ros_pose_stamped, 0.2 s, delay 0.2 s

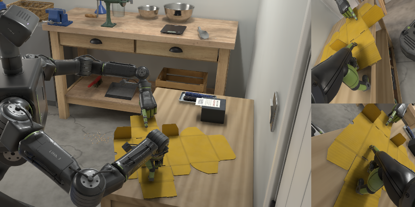R 478 -151 -5, 0 -13 -99, 4 99 -13, 62, tips 16 17 106, 28 146 94, 6 44 74, -10 40 66, -21 39 60. L 513 260 -4, 1 -2 -100, -7 100 -2, 61, tips 16 -17 106, 26 -143 97, 6 -43 74, -10 -40 66, -21 -39 60. Base. Camera 307 -1212 871, 15 87 -47, 99 -16 3
right_pose: {position: {x: 0.4775, y: -0.1511, z: -0.0046}, orientation: {x: 0.022, y: 0.998, z: -0.067, w: 0.001}}
right_gripper: {position: 0.0624}
right_thumb: {thumb_x: 0.0159, thumb_y: 0.0173, thumb_z: 0.1063}
right_index: {index_x: 0.0278, index_y: 0.1459, index_z: 0.0936}
right_middle: {middle_x: 0.0061, middle_y: 0.0437, middle_z: 0.0744}
right_ring: {ring_x: -0.0099, ring_y: 0.0399, ring_z: 0.0661}
right_little: {little_x: -0.0215, little_y: 0.0392, little_z: 0.0596}
left_pose: {position: {x: 0.5135, y: 0.2603, z: -0.0039}, orientation: {x: -0.037, y: 0.999, z: -0.008, w: 0.005}}
left_gripper: {position: 0.0611}
left_thumb: {thumb_x: 0.0158, thumb_y: -0.0173, thumb_z: 0.1064}
left_index: {index_x: 0.0264, index_y: -0.1433, index_z: 0.0965}
left_middle: {middle_x: 0.0062, middle_y: -0.0434, middle_z: 0.0740}
left_ring: {ring_x: -0.0098, ring_y: -0.0404, ring_z: 0.0659}
left_little: {little_x: -0.0213, little_y: -0.0393, little_z: 0.0598}
base: {forward: 0.0000, left: 0.0000, turn_left: 0.000}

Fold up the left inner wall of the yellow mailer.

right_pose: {position: {x: 0.4760, y: -0.1528, z: -0.0172}, orientation: {x: 0.022, y: 0.996, z: -0.087, w: -0.003}}
right_gripper: {position: 0.0597}
right_thumb: {thumb_x: 0.0158, thumb_y: 0.0172, thumb_z: 0.1062}
right_index: {index_x: 0.0264, index_y: 0.1387, index_z: 0.1019}
right_middle: {middle_x: 0.0061, middle_y: 0.0437, middle_z: 0.0742}
right_ring: {ring_x: -0.0100, ring_y: 0.0401, ring_z: 0.0654}
right_little: {little_x: -0.0208, little_y: 0.0393, little_z: 0.0594}
left_pose: {position: {x: 0.5129, y: 0.2378, z: -0.0054}, orientation: {x: -0.038, y: 0.999, z: -0.016, w: 0.002}}
left_gripper: {position: 0.0615}
left_thumb: {thumb_x: 0.0158, thumb_y: -0.0171, thumb_z: 0.1062}
left_middle: {middle_x: 0.0062, middle_y: -0.0434, middle_z: 0.0741}
left_little: {little_x: -0.0207, little_y: -0.0392, little_z: 0.0593}
base: {forward: 0.0000, left: -0.0002, turn_left: 0.000}
